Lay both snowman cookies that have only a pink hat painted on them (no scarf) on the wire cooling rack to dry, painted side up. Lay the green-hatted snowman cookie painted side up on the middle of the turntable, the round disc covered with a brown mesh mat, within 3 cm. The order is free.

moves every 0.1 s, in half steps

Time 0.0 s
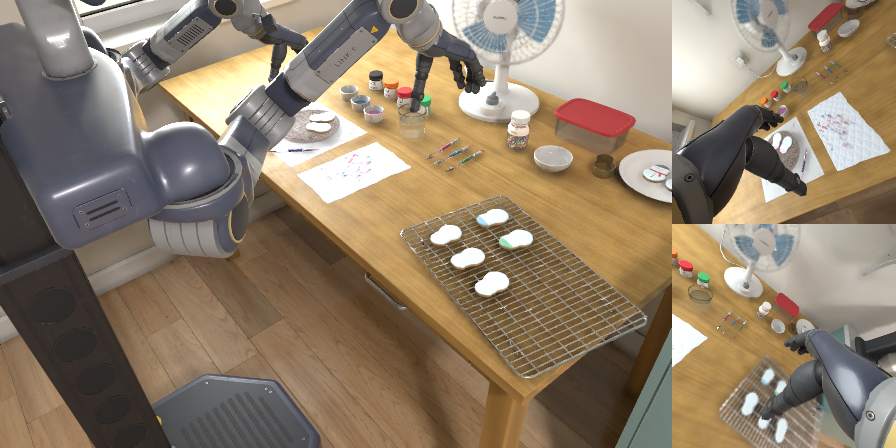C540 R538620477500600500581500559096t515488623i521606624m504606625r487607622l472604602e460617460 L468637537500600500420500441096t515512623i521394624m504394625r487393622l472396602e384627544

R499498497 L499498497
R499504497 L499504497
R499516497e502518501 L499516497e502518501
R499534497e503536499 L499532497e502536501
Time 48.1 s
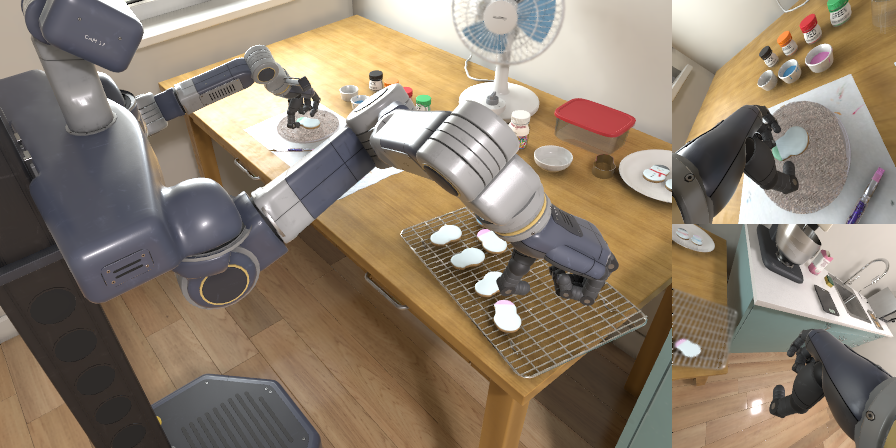C540 R552621359500600500600500502032t515515608i515580610m506543574r490540566l479539559e511601421 L466688582500600500444500417032t515486608i516421609m506456574r490460565l478460558e376655540

L495454497l501501501
L489444495l501501501
L473436486e483468507
L457434478r500499501
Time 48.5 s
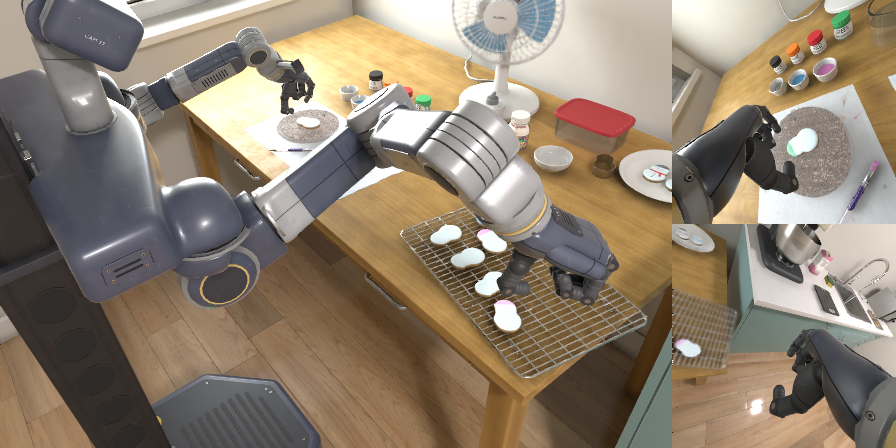C540 R552621359500600500600500502032t515515608i515580610m506543574r490540566l479539559e511601421 L462676580500600501444501417032t515486608i516421609m506456574r490460565l479461559e375650542

L443438475
L439446473
L442454473
L448460474e459484492
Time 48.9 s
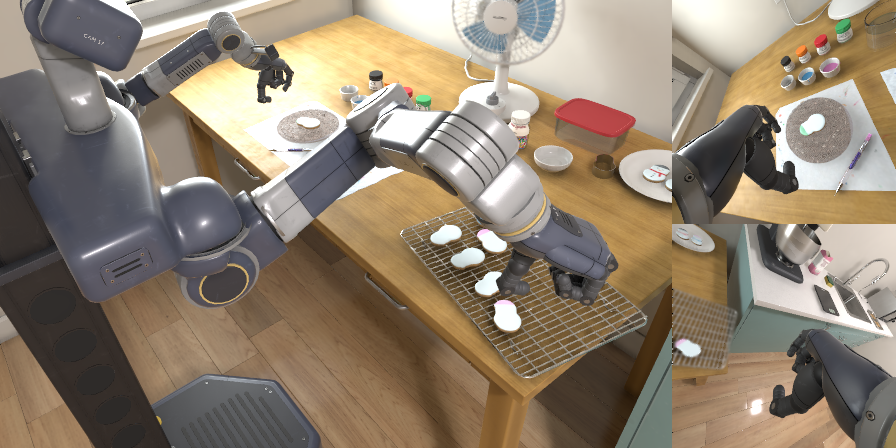C540 R552621359500600500600500502032t515515608i515580610m506543574r490540566l479539559e511601421 L452666575500600501444501417032t515486608i516421609m506456574r490460566l479461560e365647540

L455464479
L460468482
L467474485
L473480486
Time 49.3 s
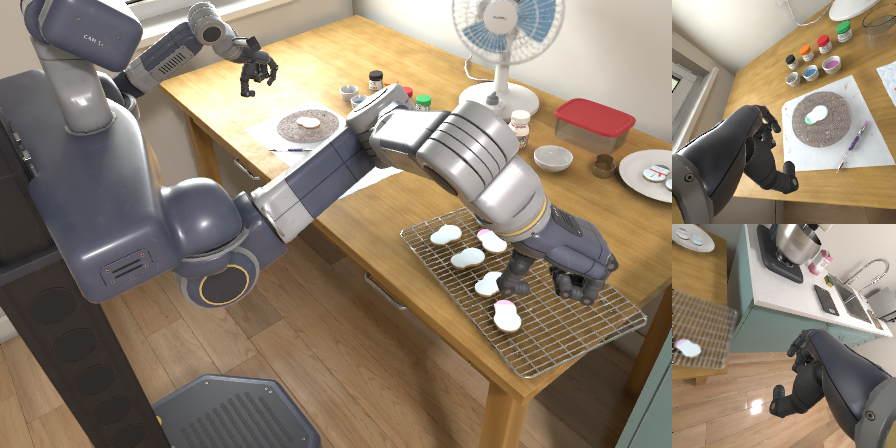C540 R552621359500600500600500502032t515515608i515580610m506543574r490540566l479539559e511601421 L442659570500600500444500417032t515486608i516421609m506456574r490460566l479461560e359644539

L484488492
hold
L498498499
hold
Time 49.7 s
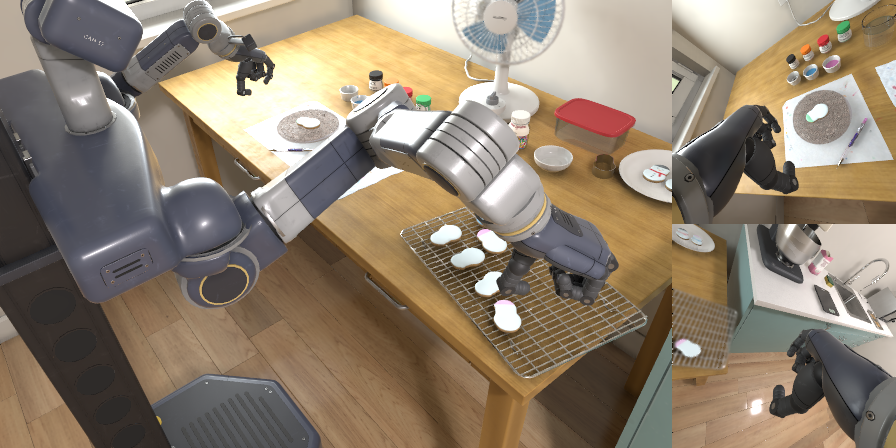C540 R552621359500600500600500502032t515515608i515580610m506543574r490540566l479539559e511601421 L441658570500600500444500417032t515486608i516421609m506456574r490460566l479461560e358644538

hold
hold
hold
hold
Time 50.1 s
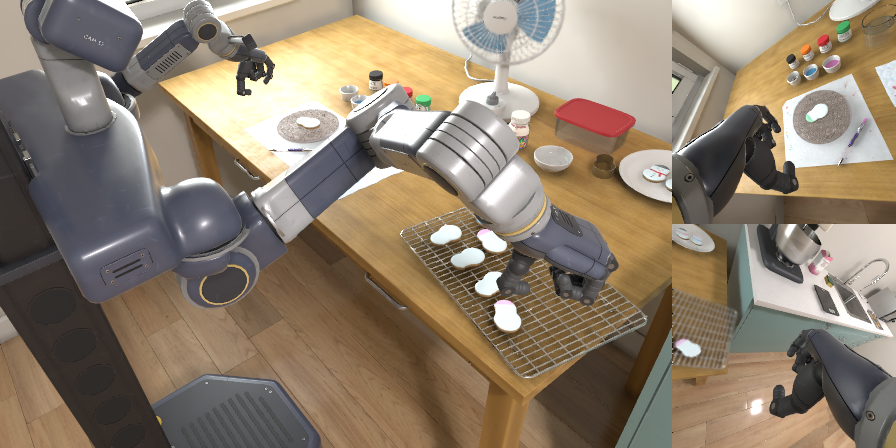C540 R552621359500600500600500502032t515515608i515580610m506543574r490540566l479539559e511601421 L441658570500600500444500417032t515486608i516421609m506456574r490460566l479461560e358644538

done
